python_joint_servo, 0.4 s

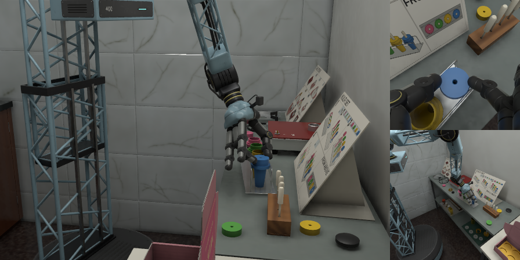R joints 28 79 28 109 29 -53 54, 737 -92 110, 57 -27 -78, -40 -91 2, 41, tips 0 -34 175, 30 105 172, 0 31 177, -30 106 172. Torso joints 837. Camera 1111 -1269 527, -43 86 -27, 89 45 0
arm.servo_j([0.496, 1.377, 0.490, 1.902, 0.506, -0.922, 0.935])
arm.gripper.move(0.041)
arm.move_thumb(0.000, -0.034, 0.175)
arm.move_index(0.030, 0.105, 0.172)
arm.move_middle(0.000, 0.031, 0.177)
arm.move_ring(-0.030, 0.106, 0.172)
torso.move(0.837)

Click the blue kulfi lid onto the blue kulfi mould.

arm.servo_j([0.496, 1.368, 0.490, 1.908, 0.516, -0.914, 0.931])
arm.gripper.move(0.026)
arm.move_thumb(0.000, -0.015, 0.170)
arm.move_index(0.030, 0.109, 0.170)
arm.move_middle(0.000, 0.001, 0.167)
arm.move_ring(-0.030, 0.109, 0.170)
torso.move(0.836)
